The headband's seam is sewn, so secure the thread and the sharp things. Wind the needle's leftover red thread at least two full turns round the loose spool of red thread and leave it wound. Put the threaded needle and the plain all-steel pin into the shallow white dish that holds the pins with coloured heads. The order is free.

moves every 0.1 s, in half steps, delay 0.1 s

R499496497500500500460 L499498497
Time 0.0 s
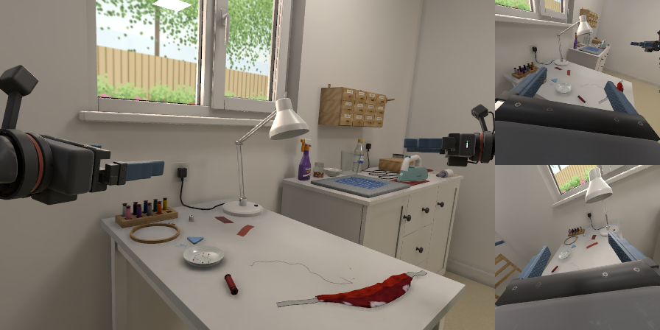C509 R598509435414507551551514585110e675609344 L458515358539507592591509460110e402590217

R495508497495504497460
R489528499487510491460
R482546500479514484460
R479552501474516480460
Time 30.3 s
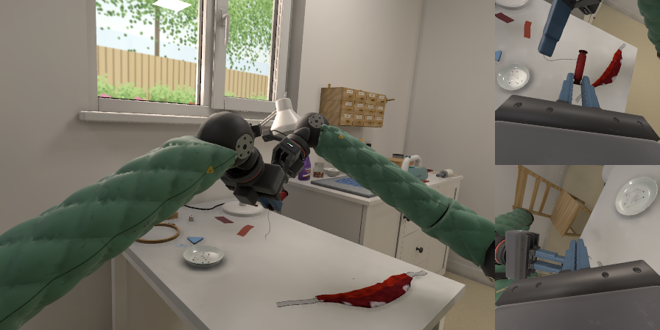C509 R507539416438565456503558581001e642562393 L516542401543564563583500444016e420559278

R499496497
hold
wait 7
R499514497 L499516497498500504500
R501532498501500498500 L496536498495500506500
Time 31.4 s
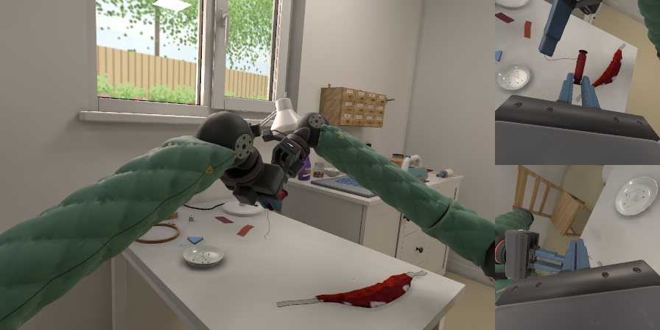C509 R507541416438565456503558581001e642562393 L516545401542566563583501444016e420559278

R500550500 L495558502490500506500
R500562500502500496500 L492570503487500507500
R495574502504500497500 L488582505486500510500
R489576508504500497500 L480586508485500512500
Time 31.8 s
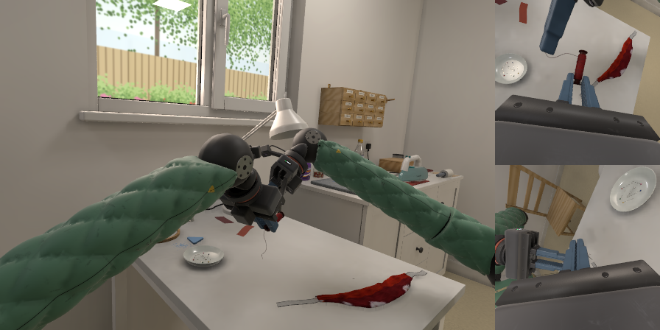C509 R506555417439567457504557582001e644566390 L514561402538574556583500444016e420562278

R476574517502500496500 L468584517485500512500
R465570524503500495500 L457578527486500510500
R452560531 L447566533486500510500
R445550537504500497500 L439556538486500510500
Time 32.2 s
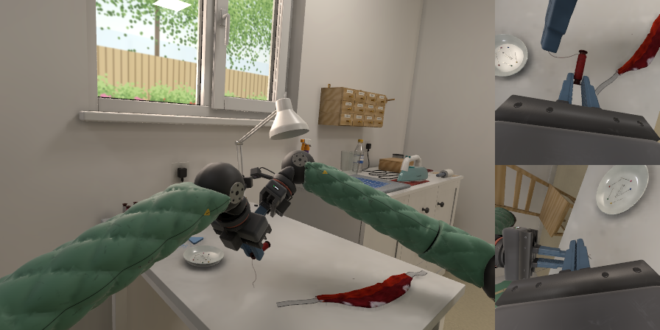C509 R500568422441568457505556583001e638571390 L506576407533581548583500444016e422563278

R442540537 L439544538486500510500
R446534535 L443538536488500510500
R453530530503502499500 L450532530
R459528526 L457528527499498502500
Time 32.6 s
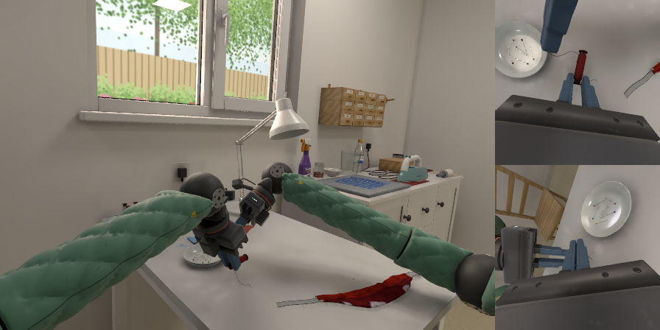C509 R488577430442569458506555583001e625574392 L494585416528587541582500443016e423560281

R464522522 L464524522
R501498498500500500500 L505492494500500500500
R497504501 L515482483
R501498498 L512486490
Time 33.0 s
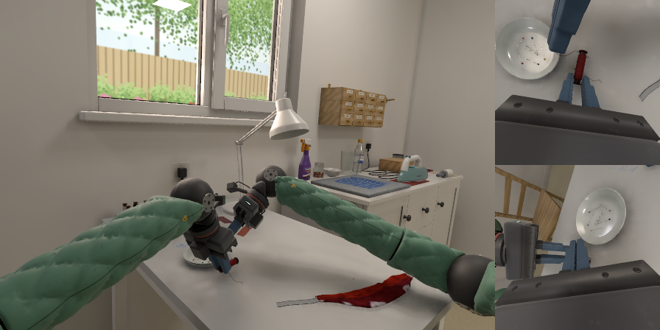C509 R487579431442570458506555583001e624574392 L492586416528587541583501444016e423560281

R501496498
L501498498
hold
R499496497
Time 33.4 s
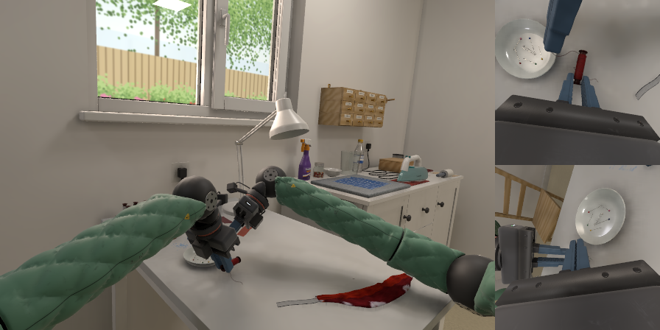C509 R487579431442570458506555583001e624574392 L492586417528587541582500443016e423560281

hold
Re493492505
Re505470512
Re513452518
Re513446518
Re509448518
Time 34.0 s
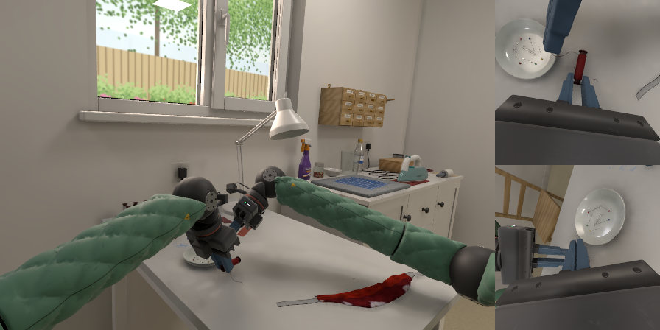C509 R487579431442570458506555583001e628565395 L492586417528587541582500443016e423560281

Re505450516
Re503452515
Re502452514
Re498454512
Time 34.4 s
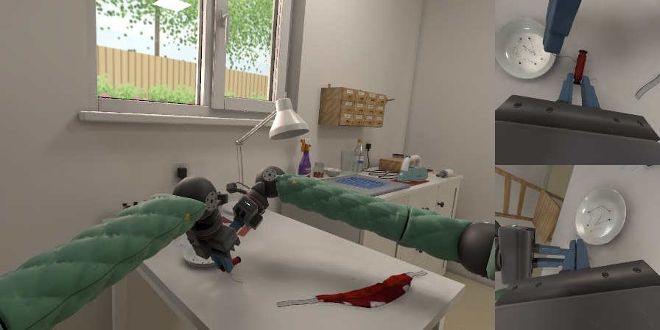C509 R487579431442570458506555583001e632553398 L492586417528587541582500443016e423560281

Re496454512
Re494456511
hold
hold
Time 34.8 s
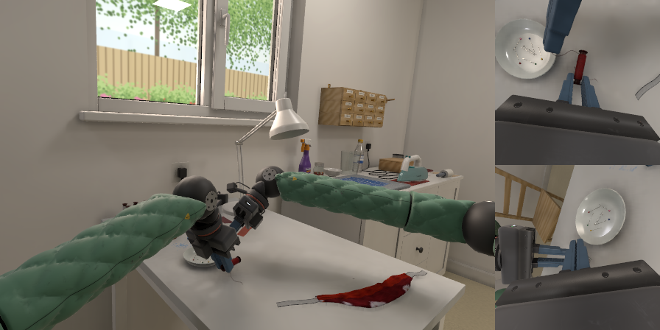C509 R487579431442570458506555583001e634544399 L492586417528587541582500443016e423560281

Re487500502
hold
hold
hold
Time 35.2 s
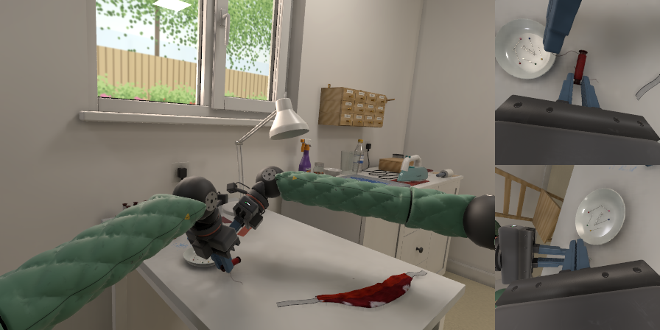C509 R487579431442570458506555583001e634543400 L492586417528587541582500443016e423560281

R490502502502494496500 L493500501
R477508506501486494500 L487506502
R464516508500480491500 L481510506
R461520509501476489500 L478512507
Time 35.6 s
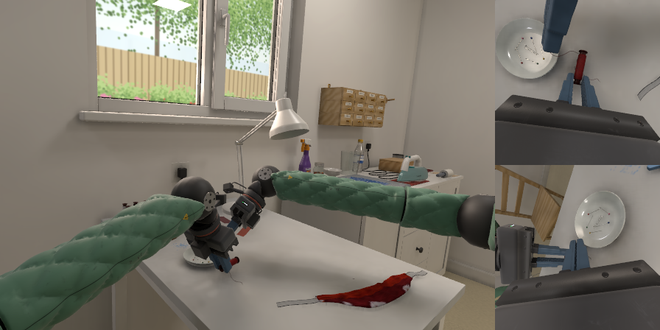C509 R484580432447571454502555584001e625543401 L490587417528587541583500444016e423561281

R469522507501480489500 L480510508
R478520502501486494500 L484508505
R488518498502492496500 L491506504
R493514496 L494504503
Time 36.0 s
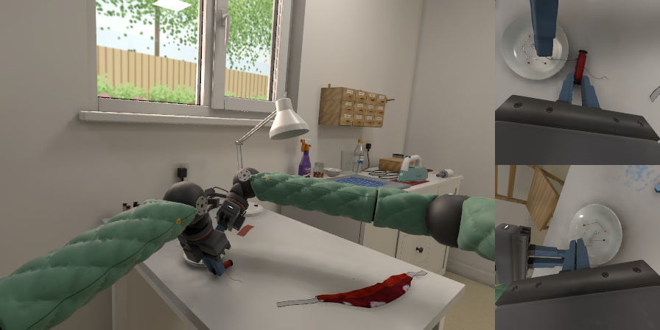C509 R478586434457574448494555583001e614544402 L487590419528587541582500443016e423561281

R495508497
hold
R499496497 L499496497
hold
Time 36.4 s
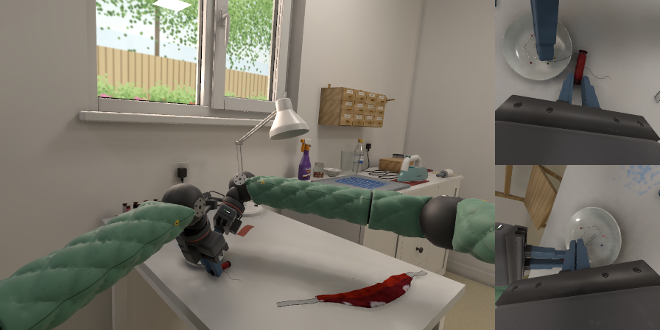C509 R477588433458575448494555584001e613545402 L486591420528587541583500444016e424562281

hold
hold
L499496497
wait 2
R501496498
hold
L501496498
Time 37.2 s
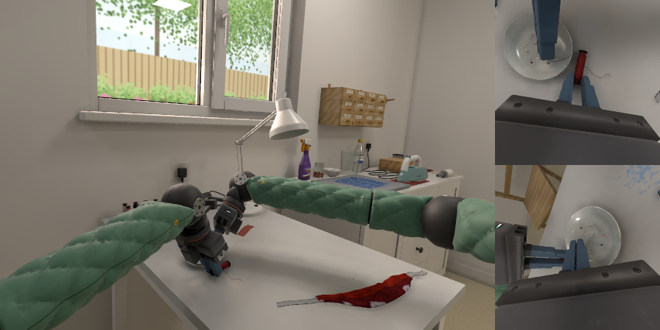C509 R477588433458575448494554584001e613545402 L486591420528587541582500443016e423562281

R499496497500500500511 L501496498501500498510
hold
hold
hold
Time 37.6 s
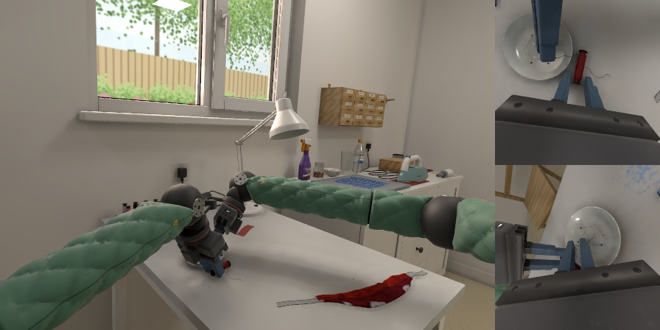C509 R477588433458575448494555584012e613545402 L486591420529586541582500443026e423562281

hold
hold
hold
hold
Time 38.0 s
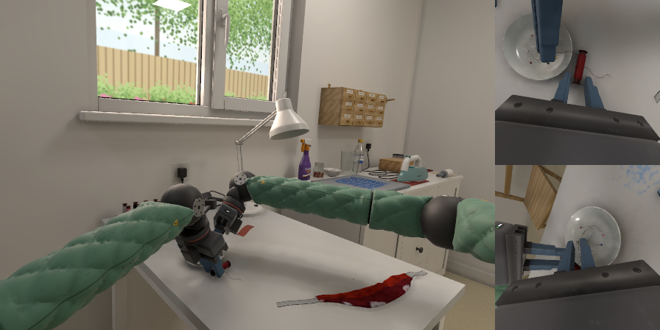C509 R477588433458575448494555584012e613545402 L486591420529586541582500443026e423562281

hold
R499496497
hold
hold
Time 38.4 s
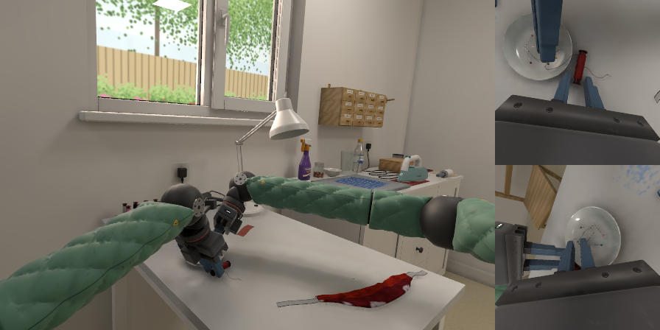C509 R477588433458575448494555584012e613545402 L486591420529586541582500443026e423562281

hold
hold
hold
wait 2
R503482499 L497484492
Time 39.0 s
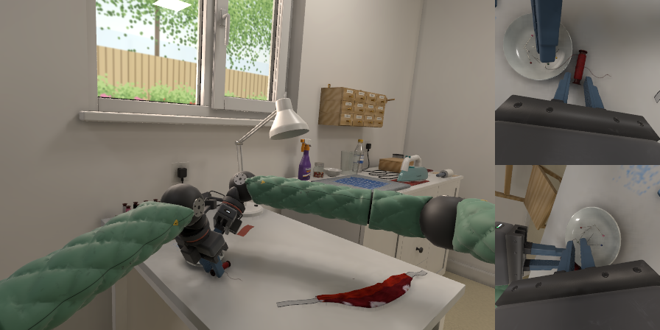C509 R477588433458575448494555584012e613545402 L486591420529586541582500443026e423562281

R505466503 L493470487
R511450508505506496500 L490454481
R519442512510512489500 L491444475
R529432517515520485500 L490432472
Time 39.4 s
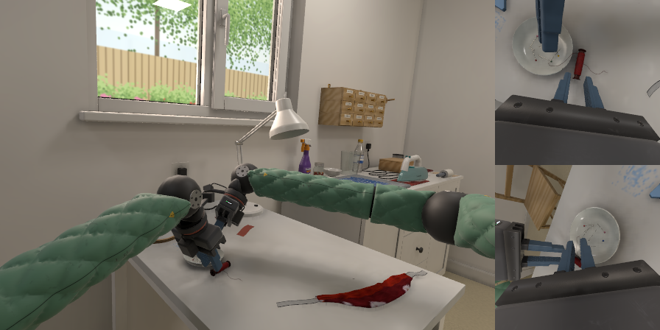C509 R480578436459579454501551586012e615540403 L484581416529586541583500444026e420559279

R538428522515522483500 L491426470
R543432522515522483500 L490430472
R540442519515520483500 L493436474
R535452516514516487500 L496444478
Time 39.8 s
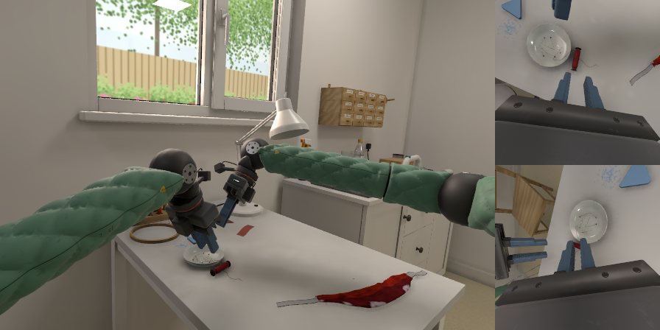C509 R489565441462588470521540589012e623530403 L482568411529586542583500444026e416552277

R529458513510514489500 L496454482
R517474507505508494500 L497474489
L498488495
hold
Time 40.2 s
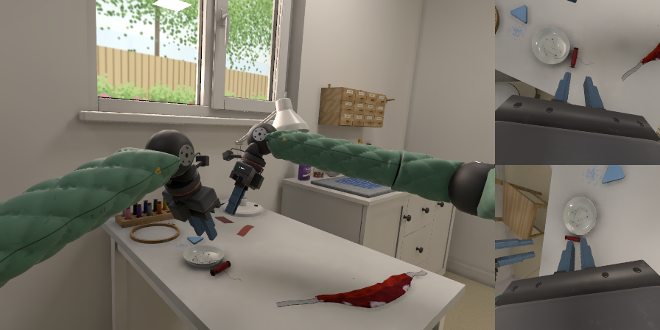C509 R492561442464590475526536590012e626526403 L482563409529586541583500443026e414549276

hold
hold
hold
hold
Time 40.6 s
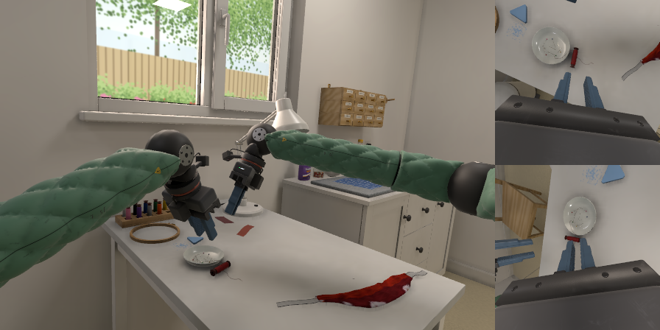C509 R492561442464590475526536590012e626526403 L482563409529586541582500443026e414549276

hold
hold
hold
hold
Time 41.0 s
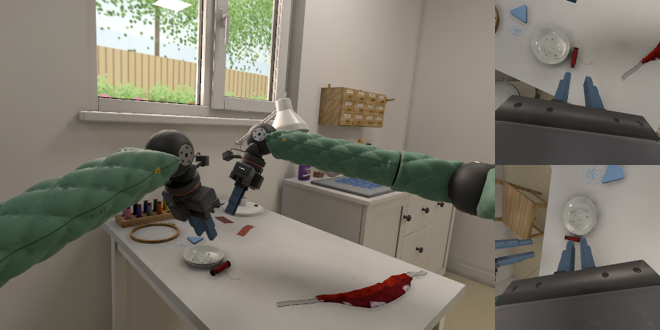C509 R492561442464590475526536590012e626526403 L482563409529586541582500443026e414549276

done
